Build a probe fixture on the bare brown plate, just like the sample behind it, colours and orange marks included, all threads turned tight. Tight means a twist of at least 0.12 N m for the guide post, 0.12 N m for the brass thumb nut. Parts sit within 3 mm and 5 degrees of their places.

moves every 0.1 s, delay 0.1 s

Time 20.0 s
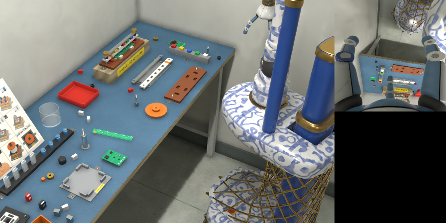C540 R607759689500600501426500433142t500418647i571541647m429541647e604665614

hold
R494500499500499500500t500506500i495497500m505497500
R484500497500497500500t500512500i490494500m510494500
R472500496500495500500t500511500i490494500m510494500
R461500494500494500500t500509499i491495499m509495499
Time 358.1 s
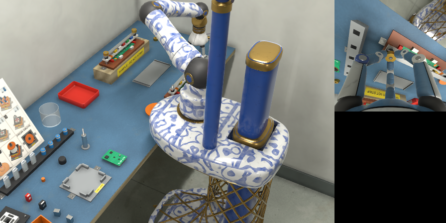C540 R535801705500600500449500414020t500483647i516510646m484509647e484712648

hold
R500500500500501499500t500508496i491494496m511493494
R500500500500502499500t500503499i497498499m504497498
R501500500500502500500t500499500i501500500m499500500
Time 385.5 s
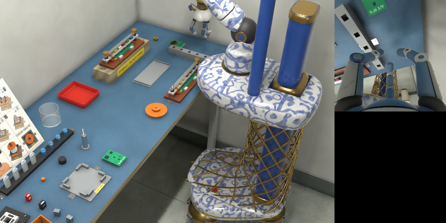C540 R543795751500600500599500516035t500475647i522513647m478512647e519686689

hold
R490500505500493500500
R478500511500485500500
R464500518500476500500
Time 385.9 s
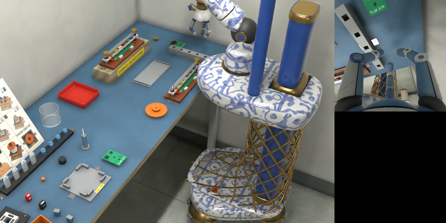C540 R540795752500600500597500523035t500475647i522513647m478512647e519686689

R455500523500470500500
R452500525500468501500
R450500526500467501500e494517510
R450500526500466501500e494520512
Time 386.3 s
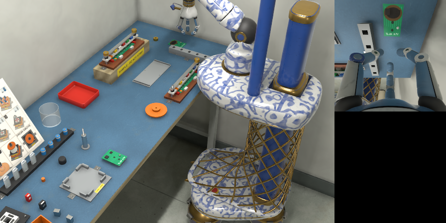C540 R521795761501600499579500561035t500475647i522513647m478512647e516692692

R450501525500466501500e496522515
R453506524501468501500
R455512524501470501500
R458519522500472502500
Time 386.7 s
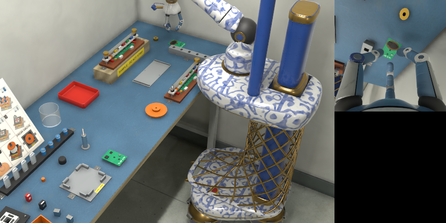C540 R500797771501600500542500591035t500475647i522513647m478512647e514704700

R463522519500475502500
R472520515501480502500
R479514511501486501500
R489507506501493501500
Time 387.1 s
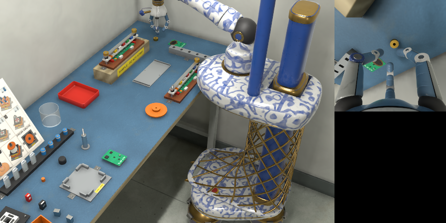C540 R486805778501600499510501600035t500475647i522513647m478512647e515717708

hold
hold
hold
hold
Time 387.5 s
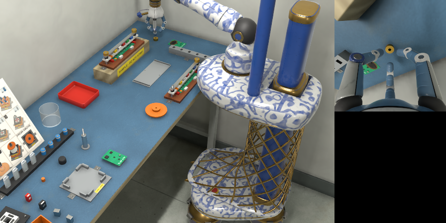C540 R484806779500600500506500600035t500475647i522513647m478512647e515718708

hold
R501500501
hold
R500500501
hold
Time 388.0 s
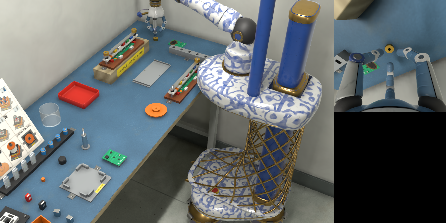C540 R484806779500600500506500600035t500475647i522513647m478512647e515718709

hold
hold
R500503500
R500507499
R500512498
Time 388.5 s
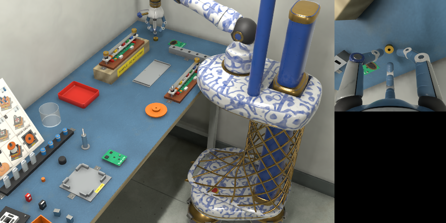C540 R484808779500600500506500600035t500475647i522513647m478512647e515719709

R500515497
R500517498
R500516499
R500511500
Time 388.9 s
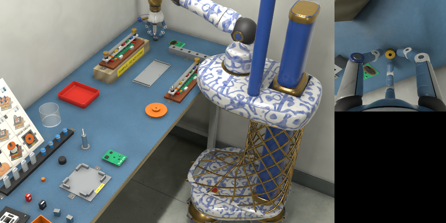C540 R484814778500600500506500600035t500475647i522513647m478512647e515722709

R500506500
R500503500
hold
hold
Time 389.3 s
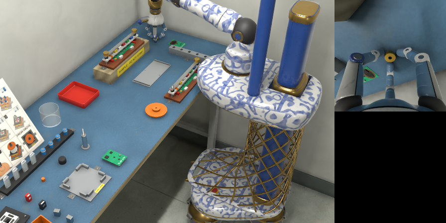C540 R484816778500600500506500600035t500475647i522512647m478512647e515723709

Rt500505500i495498500m505498500
hold
Rt500505500i495497500m505498500
Rt500505500i495497500m505497500
Rt500505500i495497500m504497500
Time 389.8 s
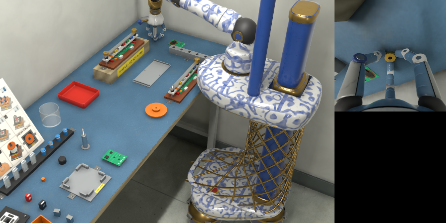C540 R484816778500600500506500600025t500480647i518510647m483510647e515723709

Rt500500499i499499500m502498500
Rt500504498i494497497m505497497
Rt500508496i489494494m511494494
Rt500512495i486492492m514492492
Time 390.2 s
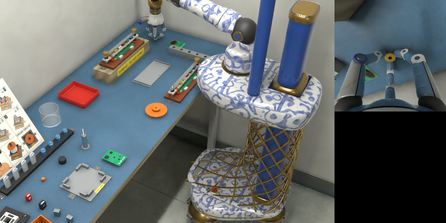C540 R484816778500600500506500600021t500481647i516509647m484509647e515723709

hold
Ri487492493
hold
hold
R501494496500498500500
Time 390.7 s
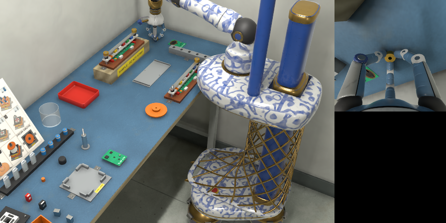C540 R484816778500600500506500600020t500481646i515509646m485509646e515723709

R503487491500495500500
R509480478500488500500e491467479
R514477465499481500500
R517475456500476500500
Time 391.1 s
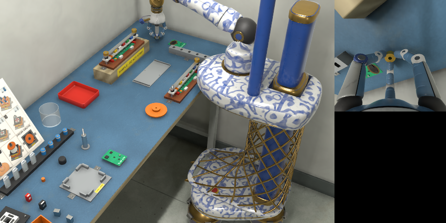C540 R487809770499600500490500599020t500482646i515509646m485509646e512710701

R519476451500474500500
R520476450499473499500
R519477450499473499500
R519477452499473499500
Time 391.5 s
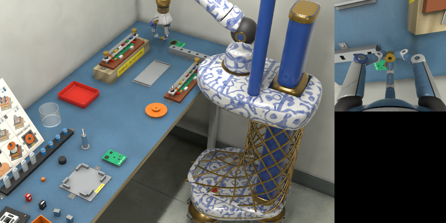C540 R496799750499600501453499588020t500482646i515509646m485509646e516688687

R519477451499473499500
R520480450499472499500e523464470
R521483449499470499500i488491493
R521488448499467499500
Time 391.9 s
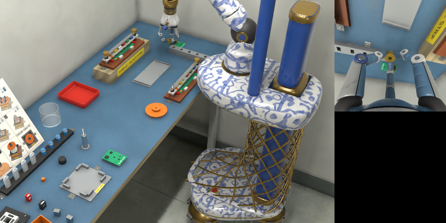C540 R504791729499600501422499562020t500481646i515509646m485509646e527671675

R520493448499464499500
R518498450499462499500
R514499452500460499500
R508499456500459499500
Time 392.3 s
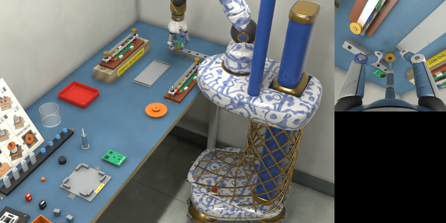C540 R512790708499600501401499512020t500481646i516509646m485509646e540661667

R502499461499459499500
R495500466499459499500
R489500469499459500500
R486499468499459500500
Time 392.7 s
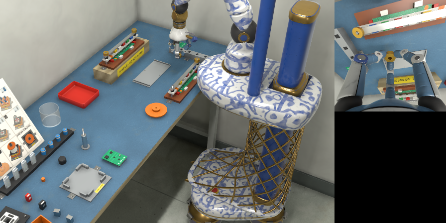C540 R511790693500600500412500453020t500481646i516509646m485509646e545659664

R485499467500460500500
R485499464500460500500e499499488
R486500462500460500500
R489500458499459500500
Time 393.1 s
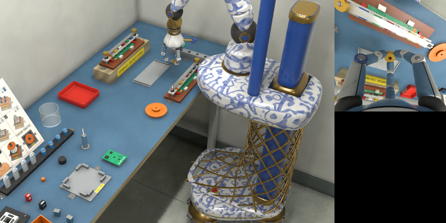C540 R505789677500600501454501411020t500481646i516509646m485509646e545658659

R493501456499460500500
R498504454499461500500
R502508456500463501500
R505511465499471501500
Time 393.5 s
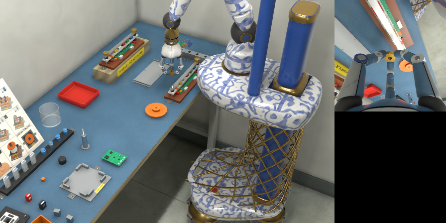C540 R504791658500600501510501400020t500481646i516509646m485509646e545658655

R506510476499481500500
R504506488499491500500
hold
R500500500500500500500
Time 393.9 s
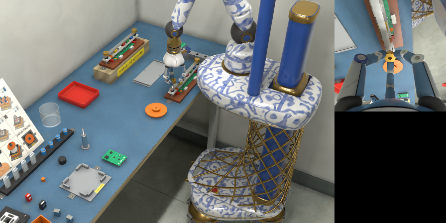C540 R506794651499600500528500404020t500481646i516509646m485509646e543659653

hold
hold
R499501500
R498503499
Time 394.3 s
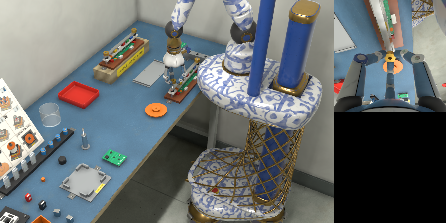C540 R505795652499600500528501404020t500481646i516509646m485509646e542659653

R497505498
R498506499501500500500
R499506500
R500506500
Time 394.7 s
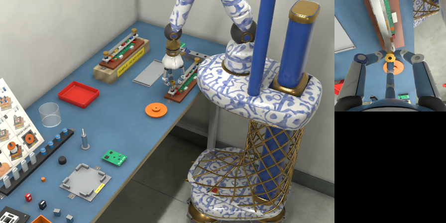C540 R504797651500600501527501404020t500481646i516509646m485509646e539661652

R500505500
R500503500
R500502500
hold
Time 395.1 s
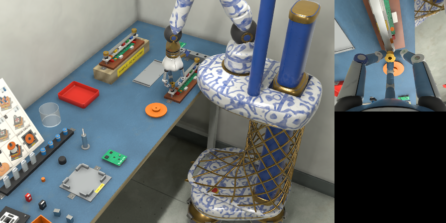C540 R504799651500600501528501404020t500481646i516509646m485509646e538661652

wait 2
R500500500
R500501500
R500502500
R500503500
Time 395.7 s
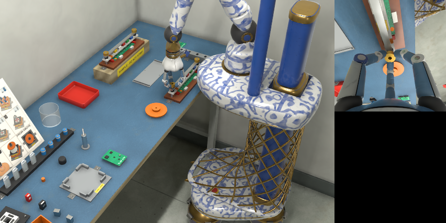C540 R504799651500600501528501404020t500481646i516509646m485509646e537662652

hold
R500501501
R500500501500503500500
R500500501500507500500
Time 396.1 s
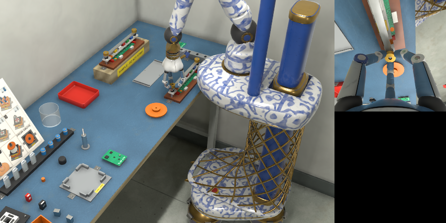C540 R504800651500600501526501403020t500482646i516509646m485509646e536662652

R499500501500517500500
R499500501500530500500
R499500501500542500500
R499500501500551500500e500502484
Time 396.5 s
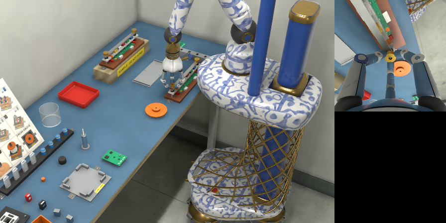C540 R504800651500600501486501401020t500482646i516509646m486510646e536662649

R499500501501555500500
R499500501501557499500i487492493m511491493
R499500501500557500500
R500500501500556500500
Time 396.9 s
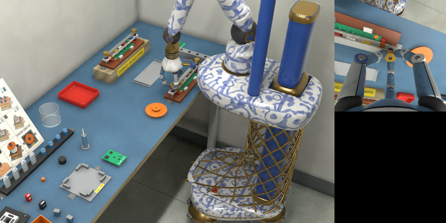C540 R504800651501600501419502442020t500481646i517508646m486509646e536663643

R500500501500556500500t500511495i486493493m510492495
R500500501500556500500
R500500501501556500500e499504483
R500500501501556500500
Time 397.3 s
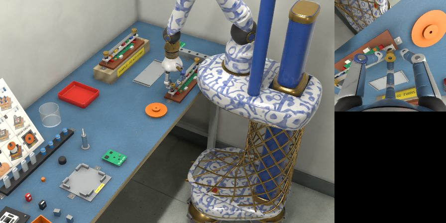C540 R504800651502600499402502520020t500481646i517508646m486509646e536664637

R500500501500555500500
R500500502500556500500
R500500501500555500500e501506481
R500500501501555500500
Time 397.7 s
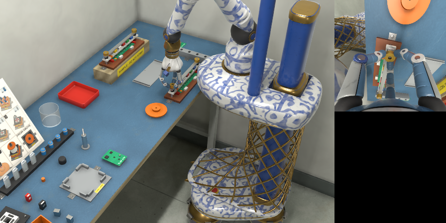C540 R504800651501600498448502585020t500481646i516508646m485508646e536666630

R501500501501556500500i487494494m511493494
R501500501500555500500
R501500501500555500500
R501501500500556499500e501510479
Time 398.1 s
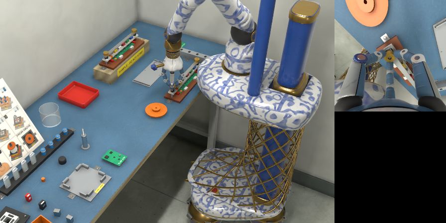C540 R505800651499600498527502596020t500481647i515508646m485508646e537669623

R500501500501556499500
R500500500501554500500
R501500500501543500500
R501501500500532500500t500509496i492494496m510494495
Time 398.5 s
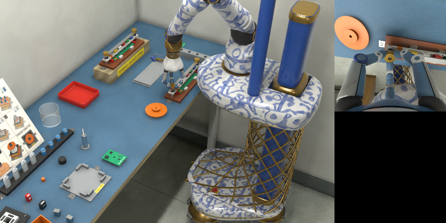C540 R505800651498600499585502552020t500481646i515509646m484508646e538673615

R500500501500519500500t500503499i497498499m503498499
R500500501500509500500t500499500i501500500m499500500
Rt500499500i501501500m499501500
Rt500498500i502501500m499501500
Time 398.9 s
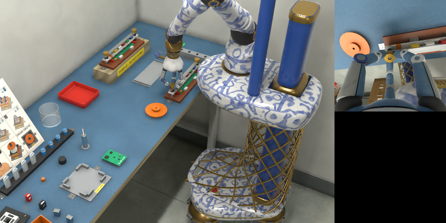C540 R505800651498600499593502536024t500479647i516510646m482509647e538674614

Rt500498500i502501500m498501500
Rt500495500i505503500m496503500
hold
Rt500497500i504502500
R500500500500496500500e500502497
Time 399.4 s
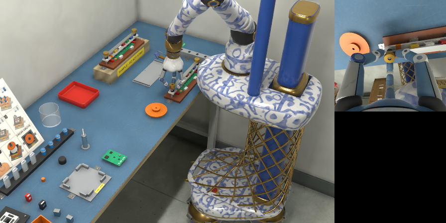C540 R505800651498600499593502536033t500475647i520512646m479512647e538674614

R500500500500485500500
R500499500500472500500
R500499500501458500500
R500499500501449500500
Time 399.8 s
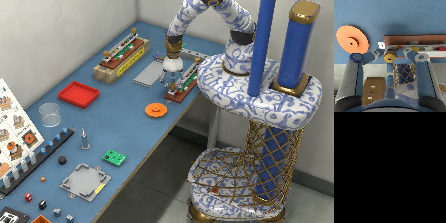C540 R505800651499600499579502561035t500474647i522513646m478512647e538672617

R500499500500445500500
R500499500500444500500e499491518
R500499500500444500500
R500498500500444500500
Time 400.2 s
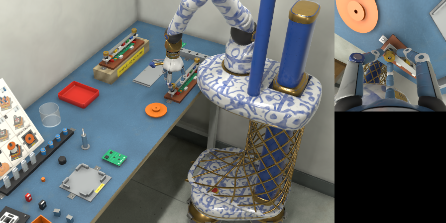C540 R505800651499600500511500599035t500474647i522513646m478512647e538668624

R499498501500444500500
R500499501500444500500
R500499500500444500500e500495515
R500499500500445500500
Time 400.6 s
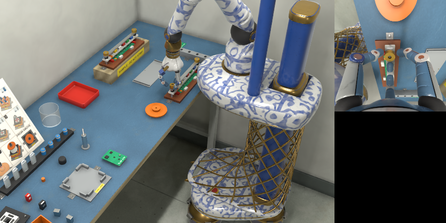C540 R505800651500600500434500575035t500474647i522513646m478512647e538665632

R500499500500444500500
R500500500500444500500
R500500500499444500500
R500500500499445500500
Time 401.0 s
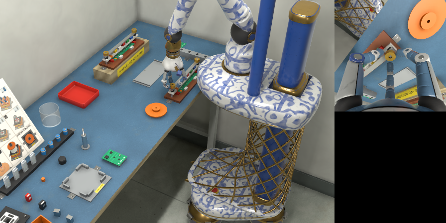C540 R505799651500600500401499512035t500474647i522513646m478512647e538663638

R500499500500444500500
R500499500500444500500e500499511
R500500500500445500500
R500500501500445500500
